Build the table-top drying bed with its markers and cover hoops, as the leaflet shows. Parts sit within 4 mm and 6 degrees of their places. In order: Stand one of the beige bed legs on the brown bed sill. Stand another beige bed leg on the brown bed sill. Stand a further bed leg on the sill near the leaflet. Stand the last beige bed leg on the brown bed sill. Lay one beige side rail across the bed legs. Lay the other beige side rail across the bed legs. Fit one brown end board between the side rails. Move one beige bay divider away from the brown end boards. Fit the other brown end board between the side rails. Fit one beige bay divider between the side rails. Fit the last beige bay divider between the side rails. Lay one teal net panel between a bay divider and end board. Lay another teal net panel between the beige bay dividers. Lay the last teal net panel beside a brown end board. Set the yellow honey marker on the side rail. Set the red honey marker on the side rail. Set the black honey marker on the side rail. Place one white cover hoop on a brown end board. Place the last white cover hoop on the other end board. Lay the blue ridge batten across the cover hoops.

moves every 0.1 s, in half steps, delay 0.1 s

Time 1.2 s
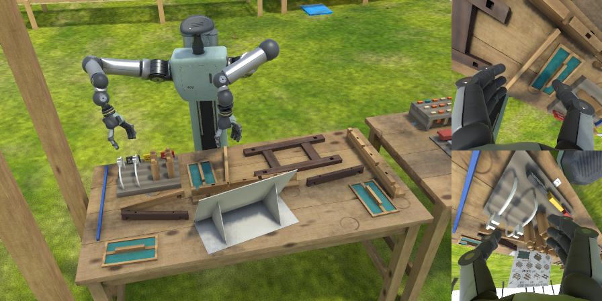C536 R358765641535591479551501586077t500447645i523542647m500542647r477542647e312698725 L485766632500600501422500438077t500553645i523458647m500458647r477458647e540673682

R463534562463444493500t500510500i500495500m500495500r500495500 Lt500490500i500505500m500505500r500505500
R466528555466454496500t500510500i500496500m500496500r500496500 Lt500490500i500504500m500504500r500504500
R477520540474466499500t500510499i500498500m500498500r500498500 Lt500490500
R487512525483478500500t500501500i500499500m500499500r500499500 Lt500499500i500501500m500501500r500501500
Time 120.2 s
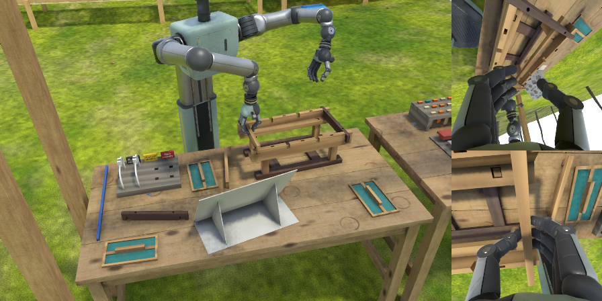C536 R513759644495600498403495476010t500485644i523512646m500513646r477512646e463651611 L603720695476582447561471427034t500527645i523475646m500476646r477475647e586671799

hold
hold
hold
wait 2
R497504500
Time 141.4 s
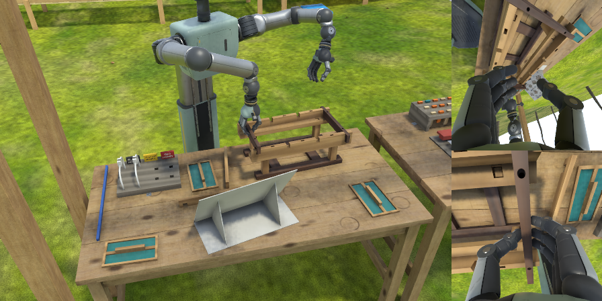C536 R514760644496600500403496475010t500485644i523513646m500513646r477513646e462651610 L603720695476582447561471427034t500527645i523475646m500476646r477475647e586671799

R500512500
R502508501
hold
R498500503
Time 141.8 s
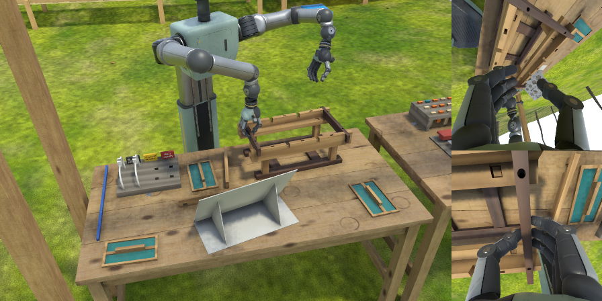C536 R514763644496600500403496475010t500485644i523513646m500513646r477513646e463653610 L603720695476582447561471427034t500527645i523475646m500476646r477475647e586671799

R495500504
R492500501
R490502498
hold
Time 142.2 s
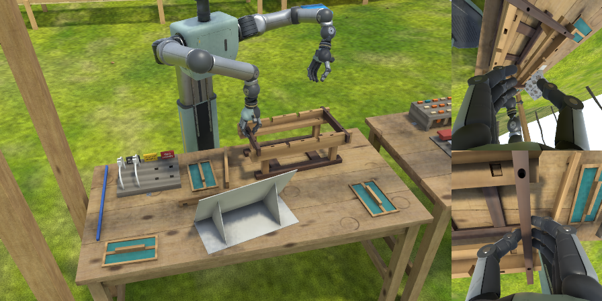C536 R514763644496600500403496475010t500485644i523513646m500513646r477512646e463653610 L603720695476582447561471427034t500527645i523475646m500476646r477475647e586671799

R494500498
R497500498
R500500497
R502498501
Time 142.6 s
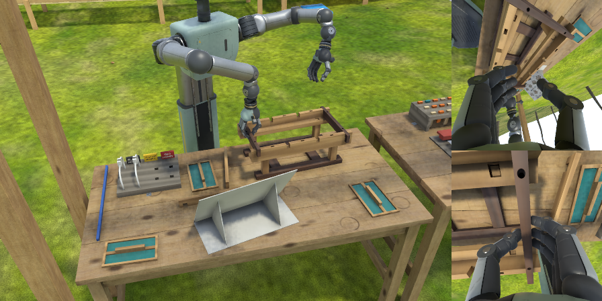C536 R514763644496600500403496475010t500485644i523513646m500513646r477513646e463653610 L603720695476582447561471427034t500527645i523475646m500476646r477475647e586671799

R503498502
R502500504
R499500504
R495498504
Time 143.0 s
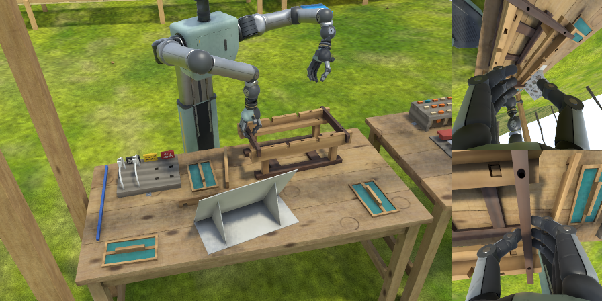C536 R514764644496600500403496475010t500485644i523513646m500513646r477513646e464654610 L602720695476582447561471427034t500527645i523475646m500476646r477475647e586671799

R492498501
R491498499
R492500497
R497502498
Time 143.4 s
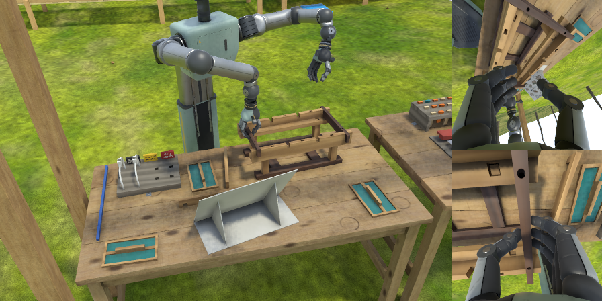C536 R514764644496600500403496475010t500485644i523513646m500513646r477513646e463654610 L603720695476582447561471427034t500527645i523475646m500476646r477475647e586671799

R498504499
R499502502
hold
hold
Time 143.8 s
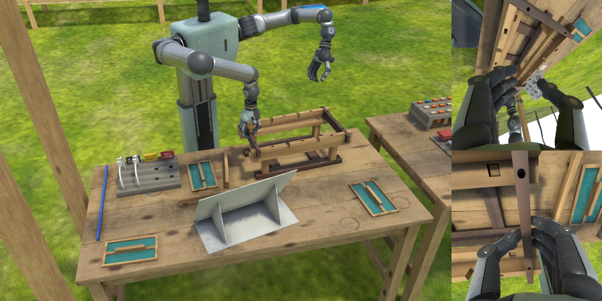C536 R514765644496600500403496475010t500485644i523513646m500513646r477513646e463654610 L602720695476582447561471427034t500527645i523475646m500476646r477475647e586671799

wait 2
R497506500
R497514500
R497516500
R497512500e504504501
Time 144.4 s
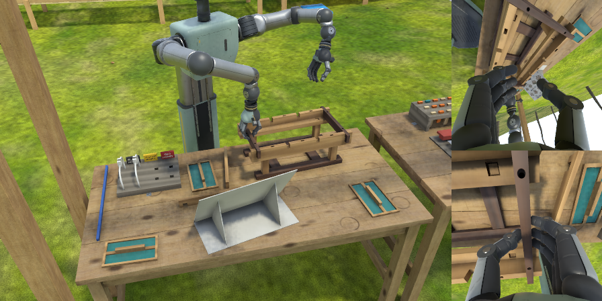C536 R514767644496600500403496475010t500485644i523513646m500513646r477513646e464656610 L603720695476582447561471427034t500527645i523475646m500476646r477475647e586671799

R497506500e505498503
hold
hold
hold
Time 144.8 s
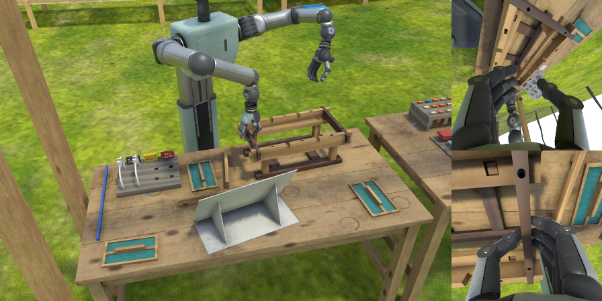C536 R514768644496600500403496475010t500485644i523513646m500513646r477513646e464656611 L602720695476582447561471427034t500527645i523475646m500476646r477475647e586672799

hold
Rt500513495i500491497m500492497r500491497
R497500500t500499500i500499500m500499500r500499500
Ri500501500m500501500r500501500
R497500500
Rt500500499i500501500m500501500r500501500
Rt500499500i500501500m500501500r500501500
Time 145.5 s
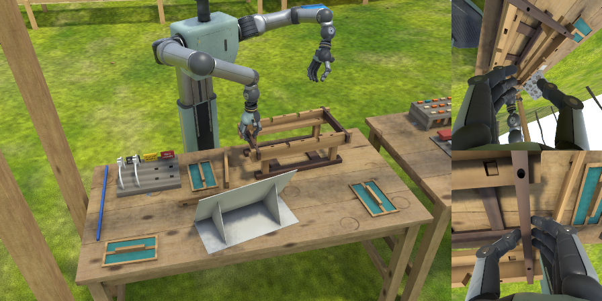C536 R514768644496600500403496475014t500483644i523515646m500515646r477514647e464656611 L603720695476582447561471427034t500527645i523475646m500476646r477475647e586671799

R496498502t500497500i500504500m500503500r500503500
R496484502t500497500
R497466500t500499500i500501500m500501500r500501500
R497450500t500496500i500504500m500504500r500505500
R494442498500502500500t500493501i500506500m500507500r500508500
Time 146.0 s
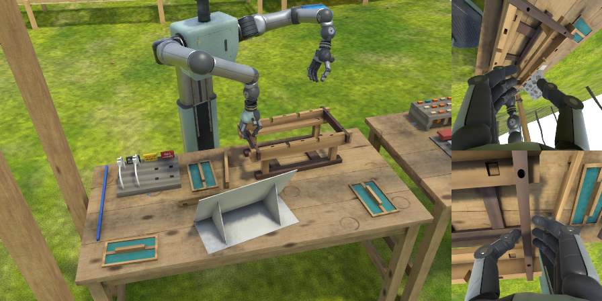C536 R514765644496600500403496475019t500481644i523518646m500517646r477517647e464654611 L603720695476582447561471427034t500527645i523475646m500476646r477475647e586671799

R484454484500512500500i500507500m500507500
R471476468501524498500
R453502445498540499500
R440524429498552499500
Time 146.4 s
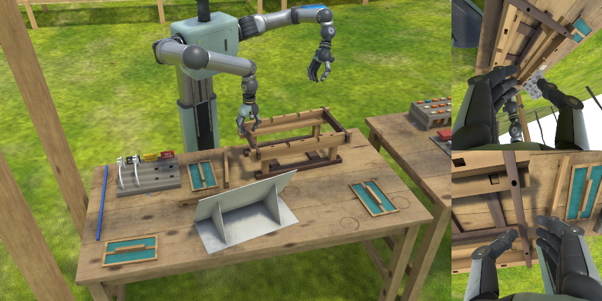C536 R511756640496600500401497484031t500475645i523524646m500524646r477524647e457648608 L603720695476581447561471427034t500527645i523475646m500476646r477475647e586671799

R432534420498558499500m500501500
R428536415498562499500e417526466
R427538412497564498500e416526473
R427538412497564498500e411530477
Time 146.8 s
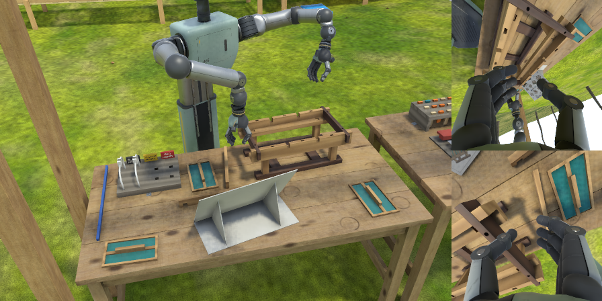C536 R498762623497600501404497526033t500474645i523525646m500525646r477525647e440654600 L602720695476582447561471427034t500527645i523475646m500476646r477475647e586671799

R426538414500564497500e416532484
R427536412500566497500
R427536412498564499500
R427538412498564499500
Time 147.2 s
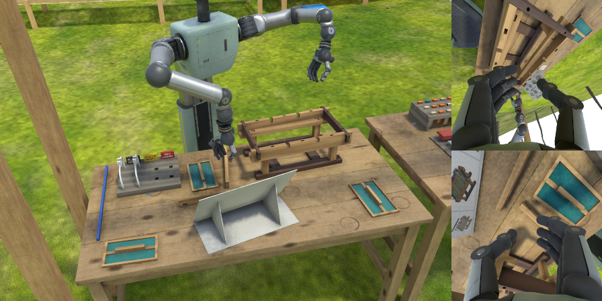C536 R483771604499600501427499569033t500474645i523525646m500525646r477525647e421660596 L602720695476582447561471427034t500527645i523475646m500476646r477475647e586672799

R434540419500560497500
R439546427498554499500
R456556447498538499500
R473562469498524499500e494546501
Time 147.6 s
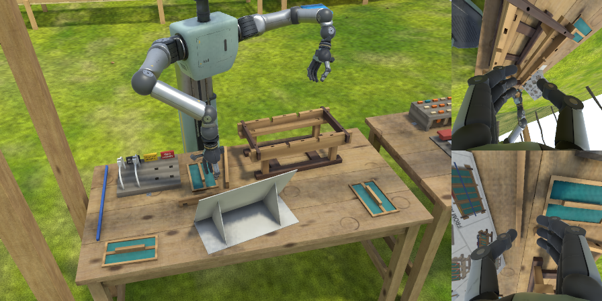C536 R468780586500600501465499594033t500474645i523525646m500525646r477525647e407667596 L602720695476582447561471427034t500527645i523475646m500476646r477475647e586671799

R488550486e502540501
R495532497500504500500
R499514502
R499504502
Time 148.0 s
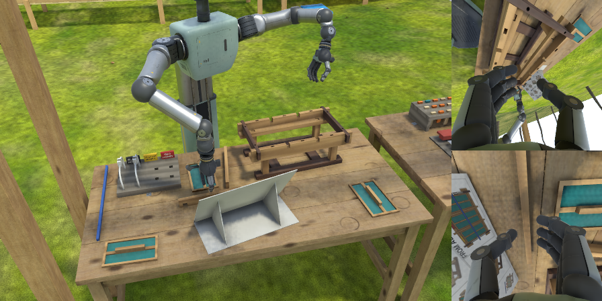C536 R464791581500600501476499597033t500474645i523525646m500525646r477525647e407675596 L602720695476582447561471427034t500527645i523475646m500476646r477475647e586671799

hold
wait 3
R499498502
R500498503
hold
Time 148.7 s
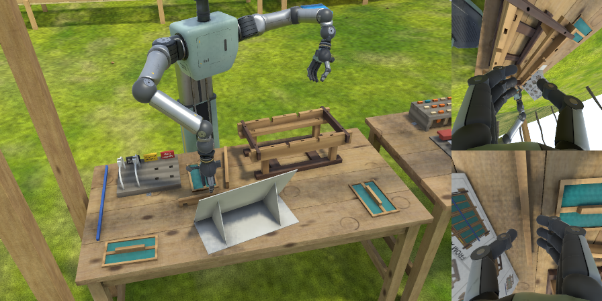C536 R465792581500600501476499597033t500474645i523525646m500525646r477525647e407675596 L602720695476582447561471427034t500527645i523475646m500476646r477475647e586671799

hold
hold
R497516500498500499500
R498534499
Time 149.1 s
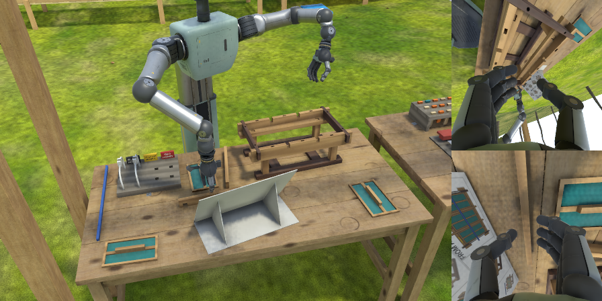C536 R465792581500600501476500597033t500474645i523525646m500525646r477525647e407675596 L602720695476582447561471427034t500527645i523475646m500476646r477475647e586671799

R498546499
R500546500t500502500i500499500m500499500r500498500
R497538500t500505500i500495500m500496500r500495500
R497526500497500500500r500495500
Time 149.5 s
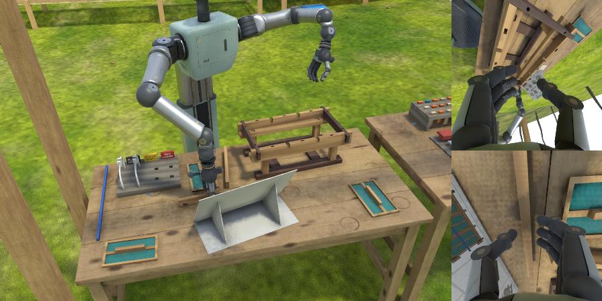C536 R465802581500600500476500597032t500475645i523525646m500525646r477524647e410680597 L603720695476582447561471427034t500527645i523475646m500476646r477475647e586671799

Rt500505500i500495500m500496500r500495500
R499502502t500505500i500495500m500496500r500495500
Rt500505500i500495500m500496500r500495500
Rt500505500i500495500m500496500r500495500
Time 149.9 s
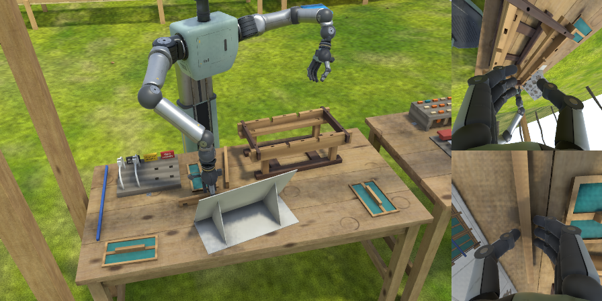C536 R465804581500600499476501597022t500480645i523519646m500520646r477518647e411683597 L602720695476582447561471427034t500527645i523475646m500476646r477475647e586671799

Rt500505500i500495500m500496500r500495500
Rt500505500i500495500m500496500r500495500
Rt500499500i500499500m500496500r500499500
Rt500499500i500501500m500496501
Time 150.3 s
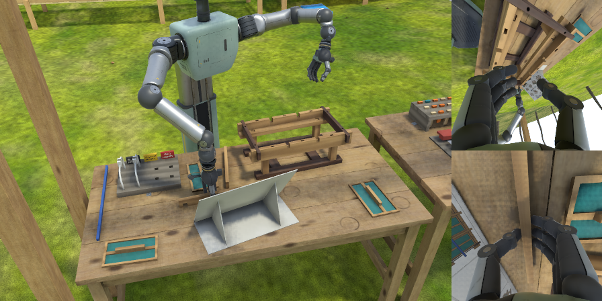C536 R465804581500600499476501597014t500484645i523515647m500515646r477514647e411683597 L602720695476582447561471427034t500527645i523475646m500476646r477475647e586671799

Rm500495500r500500499
R497500500t500508497i500496499m500498499r500495498
Rt500520491i500489496m500493496r500489496
Rt500530485i500484494m500487494r500484494
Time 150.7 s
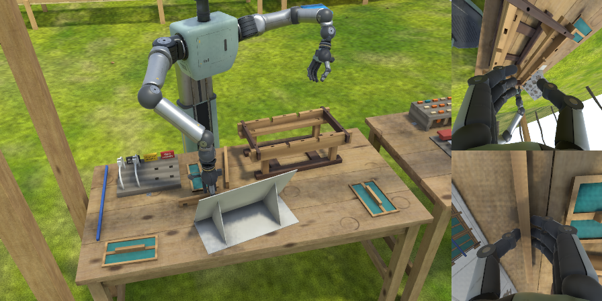C536 R465804581500600499476501597012t500483645i523514647m500514647r477513646e411682597 L602720695476582447561471427034t500527645i523475646m500476646r477475647e586671799

R497496500t500530483i500483493m500485493r500483493
R497484500
R499468502t500528484
R499446502
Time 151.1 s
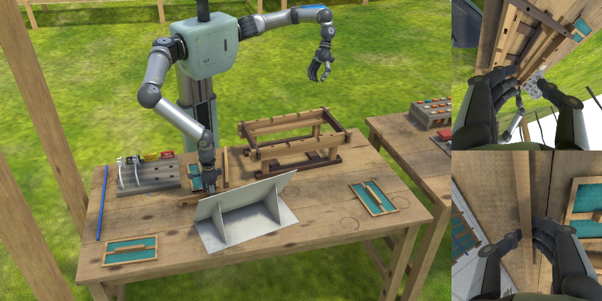C536 R465802581500600499476501597010t500486644i523514646m500513646r477513646e410682597 L602720695476582447561471427034t500527645i523475646m500476646r477475647e586671799

R499426502
R497402500e477446498
R499386502e477436498
R507378507502496501500
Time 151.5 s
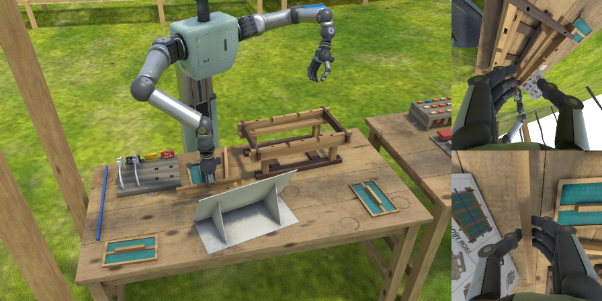C536 R465785581500600499476501597010t500486644i523514646m500513646r477513646e405673597 L602720695476582447561471427034t500527645i523475646m500476646r477475647e586671799

R517382517502490501500
R537388531500480500500
R553404547500472503500
R569420561500462503500e569444500
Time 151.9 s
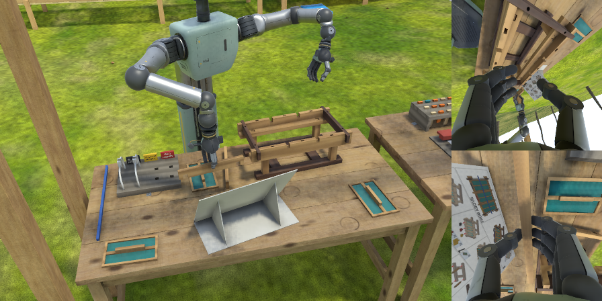C536 R471760586501600499466501594010t500486644i523514646m500513646r477513646e403661597 L602720695476582447561471427034t500527645i523475646m500476646r477475647e586671799

R581438569500456503500e585436504
R585454574500454503500e593450507
R588462577502454501500e595466511
R590464578502452501500t500527485m500484493r500482492e599472516
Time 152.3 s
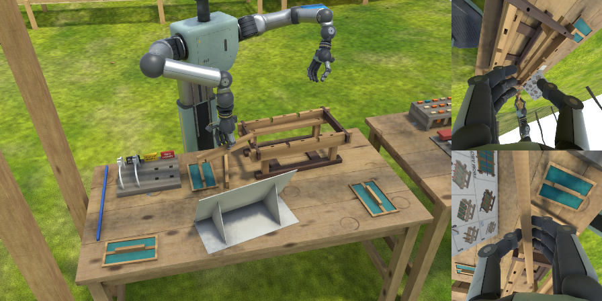C536 R489748601499600499437500578010t500486644i523514646m500513646r477513646e419649598 L603720695476582447561471427034t500527645i523475646m500476646r477475647e586671799

R591464576500450500500e602468525
R589466575502452501500e603454538
R590466578502452501500e601454547
R590466578502452501500e598466552
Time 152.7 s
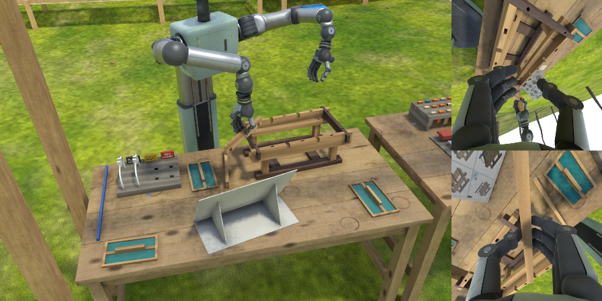C536 R509741618498600499413499550010t500486644i523514646m500513646r477513646e441641604 L603720695476582447561471427034t500527645i523475646m500476646r477475647e586671799

R586466575502452501500
R590464578502452501500
R591466576500452500500
R589476575500452500500
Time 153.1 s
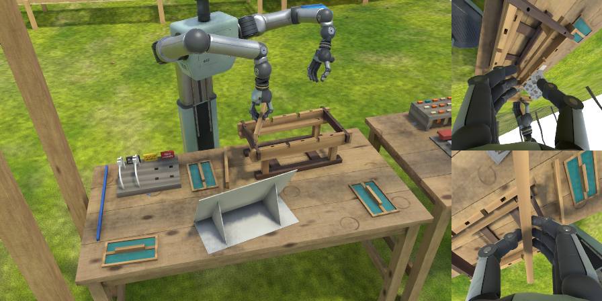C536 R529733635497600499401497516010t500486644i523514646m500513646r477513646e462635616 L603720695476582447561471427034t500527645i523475646m500476646r477475647e586671799

R588494577502452501500
R576528566502458501500
R556560549501468498500
R531576529501480498500
